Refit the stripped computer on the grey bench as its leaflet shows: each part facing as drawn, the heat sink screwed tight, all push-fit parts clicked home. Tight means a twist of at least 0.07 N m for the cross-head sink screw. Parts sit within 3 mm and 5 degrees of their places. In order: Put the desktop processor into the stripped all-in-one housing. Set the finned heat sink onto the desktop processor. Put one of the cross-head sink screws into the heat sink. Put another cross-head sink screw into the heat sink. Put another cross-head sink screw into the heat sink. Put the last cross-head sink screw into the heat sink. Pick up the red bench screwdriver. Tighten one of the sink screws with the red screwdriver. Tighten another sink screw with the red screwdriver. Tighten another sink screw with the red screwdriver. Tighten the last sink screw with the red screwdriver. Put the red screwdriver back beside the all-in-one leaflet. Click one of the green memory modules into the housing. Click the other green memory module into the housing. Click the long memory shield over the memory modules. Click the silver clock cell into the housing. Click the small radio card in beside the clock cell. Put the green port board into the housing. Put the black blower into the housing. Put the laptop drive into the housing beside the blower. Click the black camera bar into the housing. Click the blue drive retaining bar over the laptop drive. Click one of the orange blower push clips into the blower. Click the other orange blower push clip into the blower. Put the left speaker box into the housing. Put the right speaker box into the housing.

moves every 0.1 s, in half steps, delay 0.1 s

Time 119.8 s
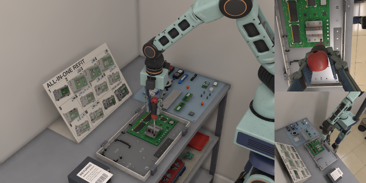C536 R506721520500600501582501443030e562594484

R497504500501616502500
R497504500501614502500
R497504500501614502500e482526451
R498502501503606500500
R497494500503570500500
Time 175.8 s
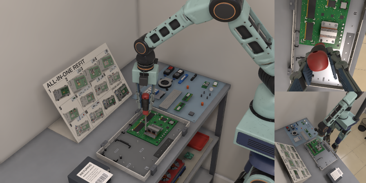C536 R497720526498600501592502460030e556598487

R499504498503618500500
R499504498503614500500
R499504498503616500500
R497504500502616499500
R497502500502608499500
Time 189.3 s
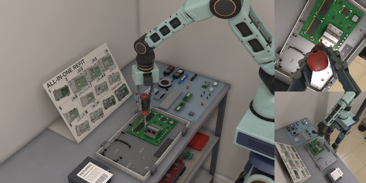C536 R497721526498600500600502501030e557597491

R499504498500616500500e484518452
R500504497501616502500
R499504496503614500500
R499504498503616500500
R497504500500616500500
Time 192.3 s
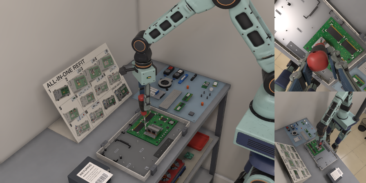C536 R497719526502600497442503581031e562595509

R500500497498388501500
R502500499500388500500
R502500499500388500500e503502518
R500500500498388501500
R500500500498390501500
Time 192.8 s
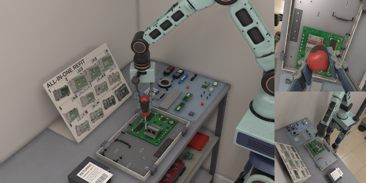C536 R497719526503600500401503488031e563595516

R503498500500386500500
R502498499500388500500
R500500500498388501500
R501502502498394501500
R501510502500436500500
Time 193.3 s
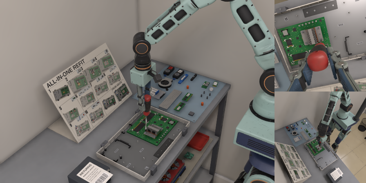C536 R497719526502600502462503407031e566596523

R500518497500486500500e493512518
R499514498499542498500
R498506501500576500500
R500506500500558500500
hold
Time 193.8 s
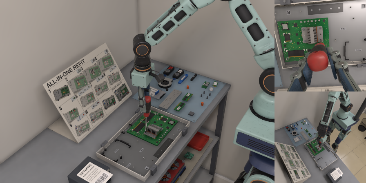C536 R497721526502600501448502415031e564597524

R500506500500506500500
hold
hold
R500506500500540500500
R500506500500580500500
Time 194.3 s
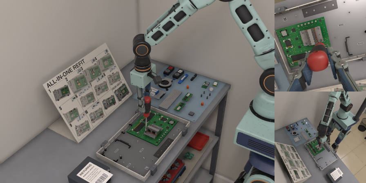C536 R497721526503600501435502424030e564597523

R500506500502594499500
R500506500502598499500
R500506500500598500500
R500506500499598498500
R500506500500598497500
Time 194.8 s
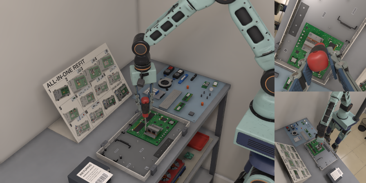C536 R497721526503600499400503503030e563596517

R500506500500598497500
R502506499502600499500
R503506500500594500500
R501506502499562498500
hold
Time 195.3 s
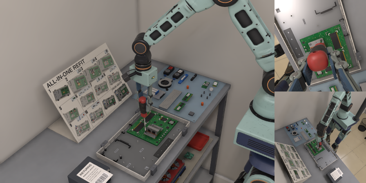C536 R497721526501600497429503571031e562596512

R502506499500510497500
hold
hold
R501476502499504498500
R499452508499502498500
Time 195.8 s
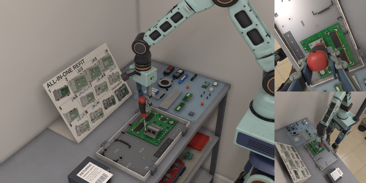C536 R497721526502600497431503572031e562595512

R481442537500498500500e504496502
R466458571501492502500
R452494592500490500500
R450502599501490502500
R454502595502490503500
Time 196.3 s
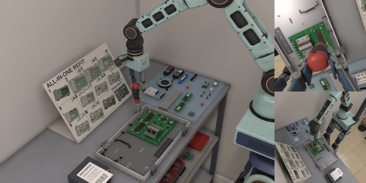C536 R487712545502600497426503567031e558600519

R455500592504490502500
R454506591504490502500
R455516587502490503500
R469544561502490503500
R484568532502492503500
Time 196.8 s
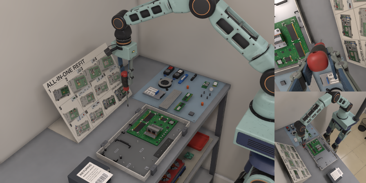C536 R476717567501600499420502560031e548616532

R493564510
R500544503501498502500
R503522500
R502508499
hold
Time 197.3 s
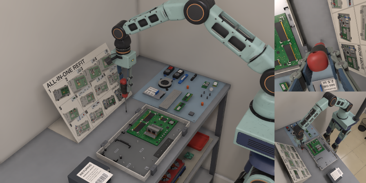C536 R475727569499600500419500558031e546620534

hold
R490506490500500500507
R477508480
R468512464
R465516454
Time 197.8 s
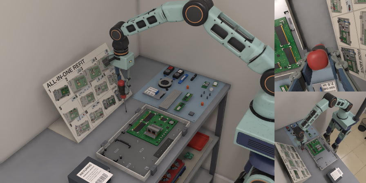C536 R471727565499600500419500558031e544622532

R464524447
R464530442499500498500
R463536445
R463538448
R466544453
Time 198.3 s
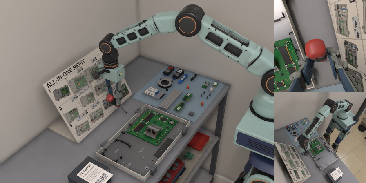C536 R461736551501600500419501558031e536630526

R470550457
R474556462
R475560467
R481560475
R485560481
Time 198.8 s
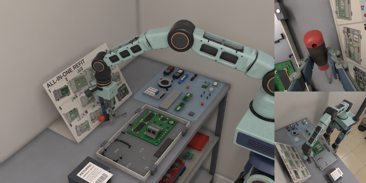C536 R454751541501600500419501558031e530643521

R490552487
R494542492
R496530495
R498520497
R499510498
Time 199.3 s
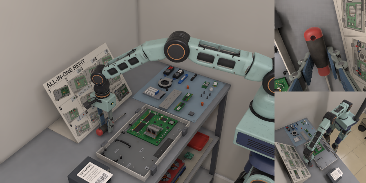C536 R452762539500600500419501558031e528651521

hold
hold
R500502500500500500518
hold
hold
hold
